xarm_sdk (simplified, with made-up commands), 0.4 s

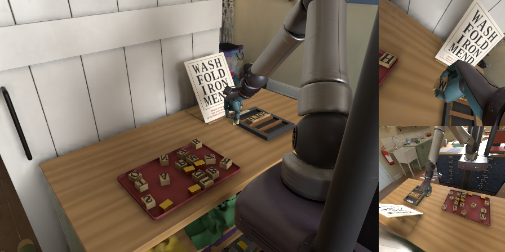R 550 -253 89, 0 -1 -100, 98 -17 0, 18, tips 15 23 124, 15 69 125, 7 44 63, -10 42 56, -22 42 51. Base. Camera -162 501 636, 70 -52 -49, -62 -79 -3
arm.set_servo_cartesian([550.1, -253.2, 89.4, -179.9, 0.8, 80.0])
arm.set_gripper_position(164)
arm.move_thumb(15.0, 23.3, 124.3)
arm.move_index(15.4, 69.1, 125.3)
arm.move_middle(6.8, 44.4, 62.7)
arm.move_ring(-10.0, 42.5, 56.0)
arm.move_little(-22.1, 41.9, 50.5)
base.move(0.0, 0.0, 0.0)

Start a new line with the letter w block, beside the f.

arm.set_servo_cartesian([586.6, -388.1, 84.3, -180.0, 0.8, 84.7])
arm.set_gripper_position(31)
arm.move_thumb(16.0, 36.6, 121.5)
arm.move_index(17.4, 55.1, 122.0)
arm.move_middle(6.8, 44.5, 62.8)
arm.move_ring(-10.1, 42.2, 56.0)
arm.move_little(-21.6, 41.5, 50.8)
base.move(-0.1, -0.2, 0.0)
